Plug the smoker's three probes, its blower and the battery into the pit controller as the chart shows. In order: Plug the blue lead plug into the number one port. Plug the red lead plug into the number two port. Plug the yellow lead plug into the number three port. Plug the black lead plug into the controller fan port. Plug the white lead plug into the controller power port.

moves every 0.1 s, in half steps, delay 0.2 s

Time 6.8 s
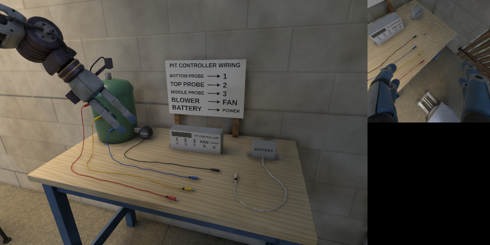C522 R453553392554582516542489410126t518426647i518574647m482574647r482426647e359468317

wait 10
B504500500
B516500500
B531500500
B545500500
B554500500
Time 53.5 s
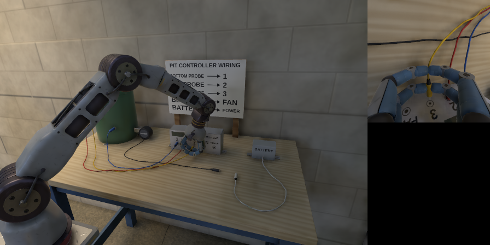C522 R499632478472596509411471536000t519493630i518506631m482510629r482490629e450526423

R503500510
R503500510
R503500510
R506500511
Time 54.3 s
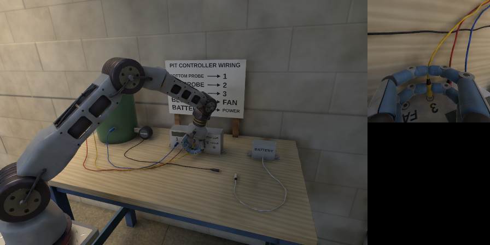C522 R501632482472596509411471536000t519493630i518506631m482510629r482490629e451529425

R505500514
R507500515
R505498514
hold
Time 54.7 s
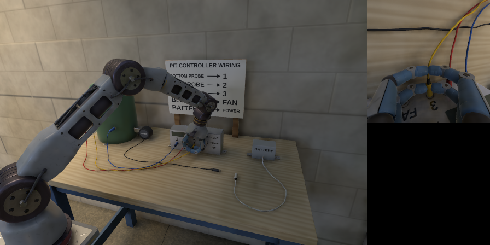C522 R501632483472596509411471536000t519493630i518506631m482511629r482490629e451530426

R503498508
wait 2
R501498502
R500498497
R500500497
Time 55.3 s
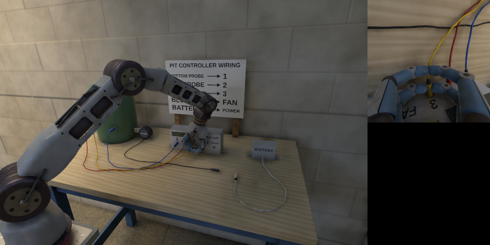C522 R501632484472596509411471536000t519493630i518506631m482511629r482490629e451531426

R499500498t500516488r500523484
hold
hold
hold
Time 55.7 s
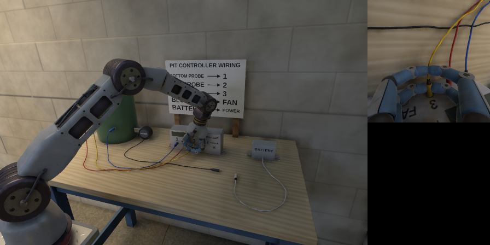C522 R501632483472596509411471536000t519493630i518506631m482510629r482490629e451530426

Rt500514489i500478482m500479486r500520486
Rt500504496i500490492m500490494r500510494
R500500500t500493500i500506499m500503500r500497500
Rt500489501i500512500m500508502r500493502
Rt499488501i500514500m500508501r500492501
Rt499494501i500509501m500507501r500493501
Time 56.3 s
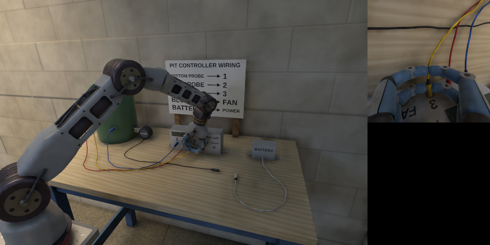C522 R501632483472596509411471536001t519490629i518508629m482512629r482488629e451530426

Rm500502500r500497500
Rt500501500
Ri500499500m500499500r500501500
hold
hold
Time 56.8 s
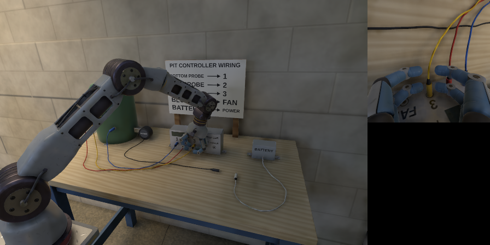C522 R501632483472596509411471536020t518482630i518519630m482519630r482481631e451530426

R505484496t500499500i500501500m500501500r500499500
R510470490499504498500r500499500
R513460477502520486500
R512462470505538471500
R510466467511550459500
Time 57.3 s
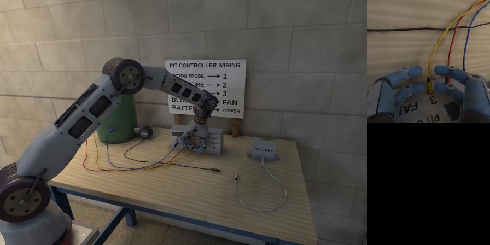C522 R502629482473596509412471537021t518481630i518518630m482519630r482481631e451529425

R510478467516554452500
R511482466520556454500
R513486462522560460500
R518490455524566476500
